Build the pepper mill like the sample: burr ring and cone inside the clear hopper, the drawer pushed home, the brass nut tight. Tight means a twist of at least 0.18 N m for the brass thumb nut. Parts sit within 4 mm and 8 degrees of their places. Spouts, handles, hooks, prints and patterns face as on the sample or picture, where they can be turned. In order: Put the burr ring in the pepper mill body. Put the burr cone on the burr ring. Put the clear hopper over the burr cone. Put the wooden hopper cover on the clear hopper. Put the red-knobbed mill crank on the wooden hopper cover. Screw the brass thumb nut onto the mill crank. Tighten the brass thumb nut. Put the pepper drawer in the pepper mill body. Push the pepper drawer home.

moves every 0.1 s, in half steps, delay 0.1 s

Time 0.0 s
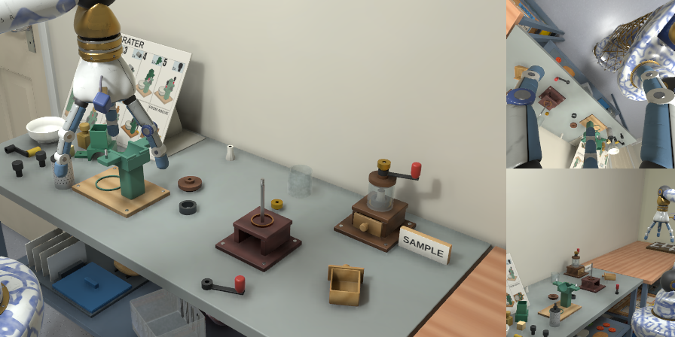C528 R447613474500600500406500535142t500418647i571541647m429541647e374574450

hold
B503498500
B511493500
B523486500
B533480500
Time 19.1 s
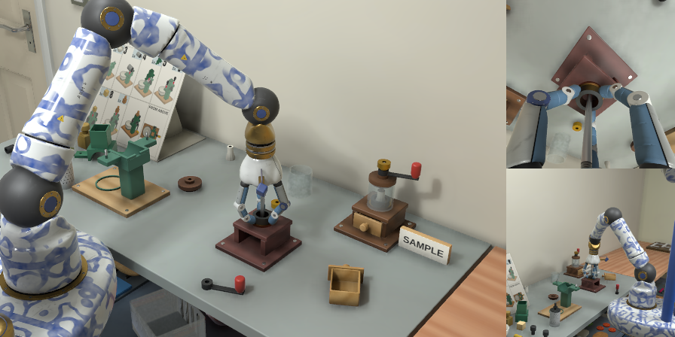C528 R504691555501600502413500549034t500475646i519511644m476513646e437585547

hold
hold
hold
hold
R500500500
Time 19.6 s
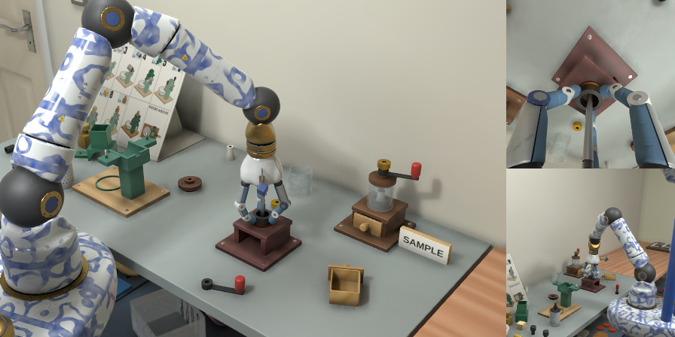C528 R504691555501600502413500549034t500475646i520511645m476514646e437585547

hold
Ri470483480m532481480
hold
Rt500524488i471484481m530482481
Rt500512495i485492493m516491493
Rt500499500i500500501m501500500
Ri501500500m500501500
Rt500499500i501501500m499501500
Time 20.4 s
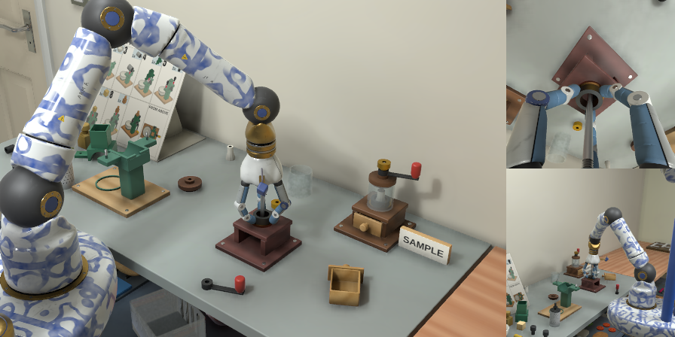C528 R504691555501600502413500549037t500473646i520512645m475514647e436585547

R500500500t500499500i502501500
Rt500498499i503502500m498501499
Rt500494500i508505501m495503500
Rm496502500
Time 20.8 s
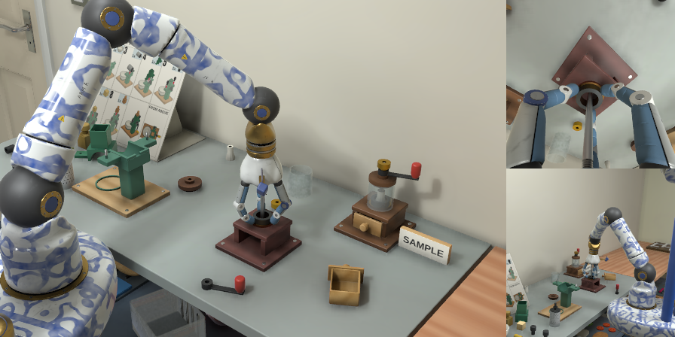C528 R504691555501600502413500549042t500470646i523513645m473515646e436585547

hold
R500488500
R500468500m501500500
R499442502t500504500i496498500m504498500
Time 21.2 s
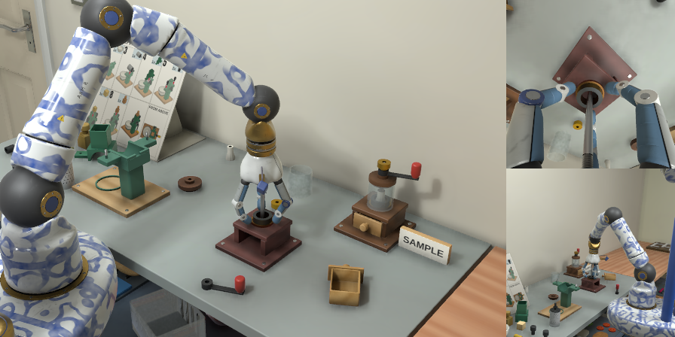C528 R504690555501600502413500549052t500466646i529517646m470517647e436584547

R499420502
R500410500t500504500m504498500
R499412502t500504500i497498500m504498500
R498428508t500500501i499499500m502499500
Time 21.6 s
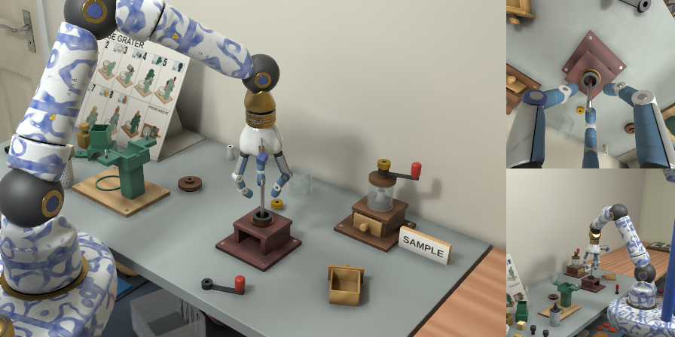C528 R504672555501600502413500549043t500470646i525515646m474515647e431579542

R498450517t500507498i490494497m510494496
R495470538500498500500t500502500i499499500m501499500e490502511
R487486565503498499500t500508498i491495497m509494497e490508524
R482496589t500498501i503502502m497502502
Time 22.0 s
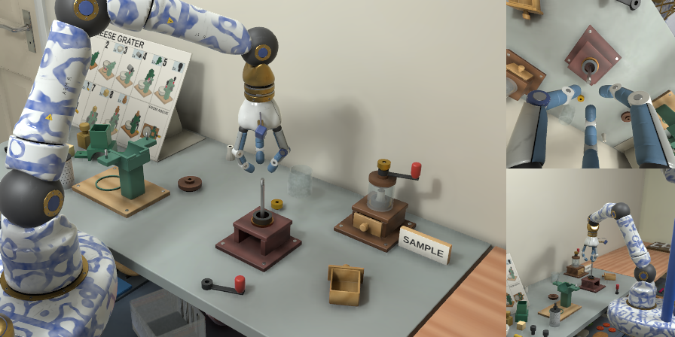C528 R503662561501600502412500548032t500475646i520512645m480512645e428578540

R480504602503500499500
R478510610505500498500m495503502
R477512614505500498500
R478516612505500498500
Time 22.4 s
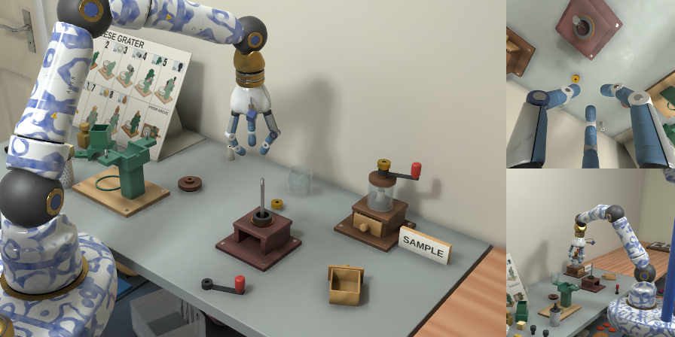C528 R499663583502600504412500548036t500473646i522513647m478513647e426581547

R478520610506500496500
R476520611506500496500e495534551
R475522608505500498500e496540552
R475526608505500498500e500544549
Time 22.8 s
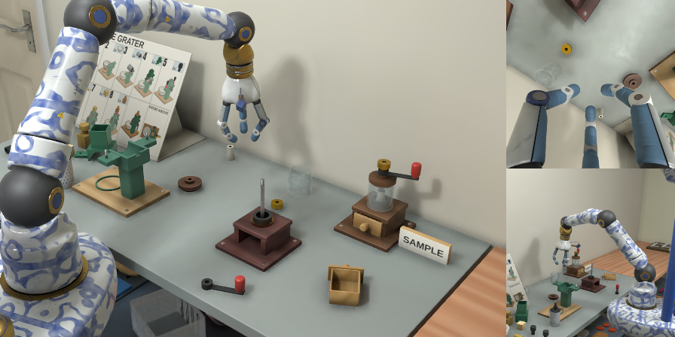C528 R494667607504600507413500549037t500473646i523513647m477513647e426588558

R478528607508500497500e501546547
R477532609508500497500
R476536606506500496500
R478542603505498498500
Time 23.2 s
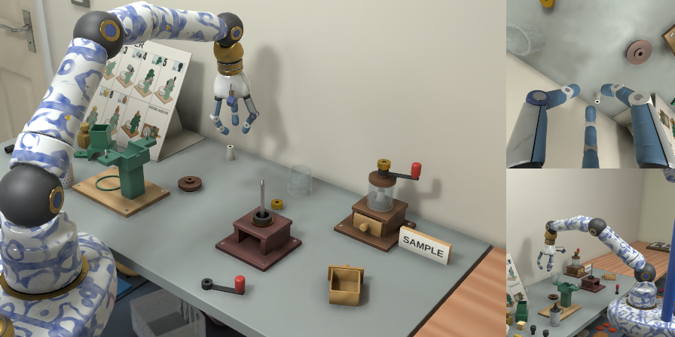C528 R489673631505599511413500549037t500473646i523513647m477513647e426599569

R478548601505498498500
R480556589505500498500
R485560571505500498500
R491554545505500498500
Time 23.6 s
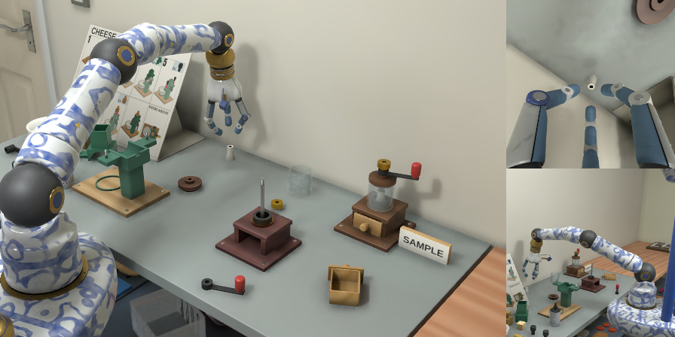C528 R485682649507599513412500548037t500473646i523513647m477513647e430615579

R498546521
R501528507
R502510501
hold
